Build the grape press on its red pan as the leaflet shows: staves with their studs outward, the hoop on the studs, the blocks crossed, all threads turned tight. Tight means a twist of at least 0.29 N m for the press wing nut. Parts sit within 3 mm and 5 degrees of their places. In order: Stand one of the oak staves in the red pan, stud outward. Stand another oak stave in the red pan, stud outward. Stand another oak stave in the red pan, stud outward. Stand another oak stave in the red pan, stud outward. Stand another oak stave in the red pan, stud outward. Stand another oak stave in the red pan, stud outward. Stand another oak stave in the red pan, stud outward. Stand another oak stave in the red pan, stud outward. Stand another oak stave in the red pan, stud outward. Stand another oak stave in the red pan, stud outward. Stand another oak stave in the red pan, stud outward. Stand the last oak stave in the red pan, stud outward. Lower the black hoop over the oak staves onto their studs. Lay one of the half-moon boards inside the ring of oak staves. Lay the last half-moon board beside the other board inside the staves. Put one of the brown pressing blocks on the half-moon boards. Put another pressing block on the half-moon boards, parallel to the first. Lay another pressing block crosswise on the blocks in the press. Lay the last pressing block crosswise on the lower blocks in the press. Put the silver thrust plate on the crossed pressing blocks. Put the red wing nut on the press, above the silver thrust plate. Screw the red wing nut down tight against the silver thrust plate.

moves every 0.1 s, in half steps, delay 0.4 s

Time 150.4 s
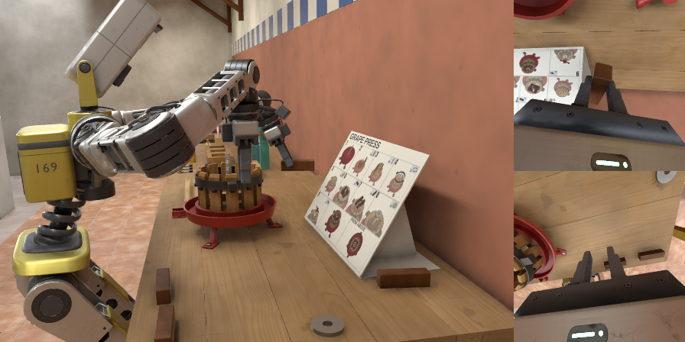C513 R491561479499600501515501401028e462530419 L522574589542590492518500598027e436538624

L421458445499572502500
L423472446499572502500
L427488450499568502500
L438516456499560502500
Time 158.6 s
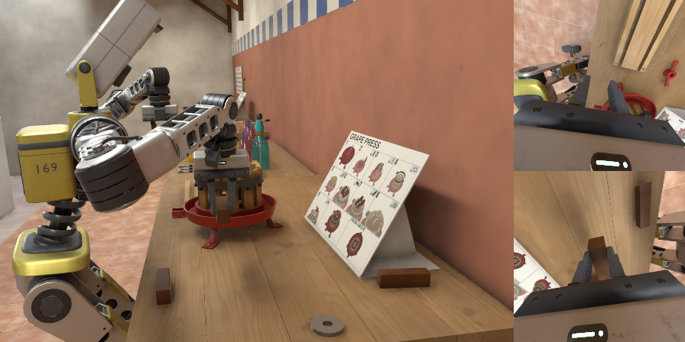C513 R480575478498599510401499486027e446541409 L422561605500600500599500515033e375530654

R486446613
R481446614
R478446614
R476448613e530444614
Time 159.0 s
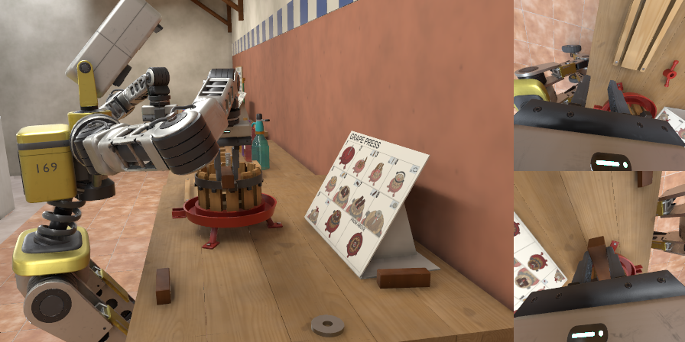C513 R480563502498599510401500486027e471531426 L422561605500600500599500515033e375530654

R476456607e517448608
R478470599501498498500e507460597
R483496577
R488524552
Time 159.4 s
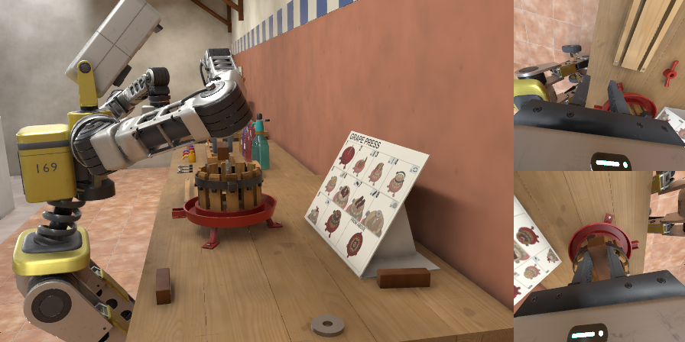C513 R476551527498599510401500487027e484520450 L422561605500600500599500515033e375530654

R495560525502500501500
R499588507
R501602498
R500600500
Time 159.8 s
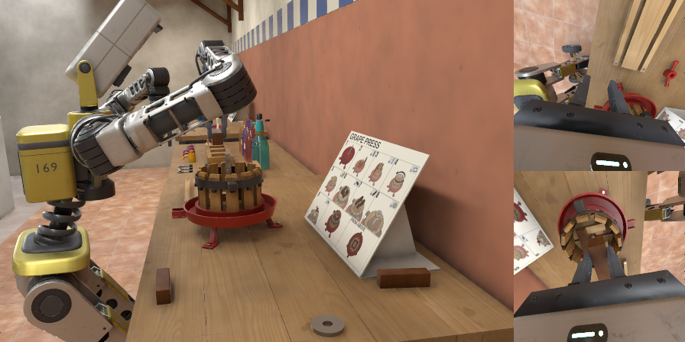C513 R472546544499600510401500486027e487511471 L422561605500600500599500515033e375530654

R500580500
R500556497
R500534497
R500518500
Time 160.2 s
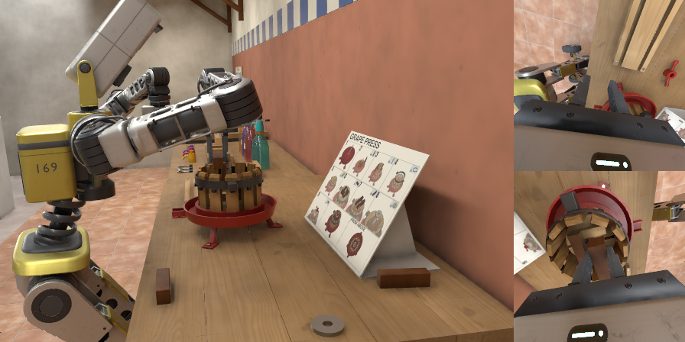C513 R471563548498599510401500486027e490519473 L422561605500600500599500515033e375530654

R500508500
Re498494499
hold
hold
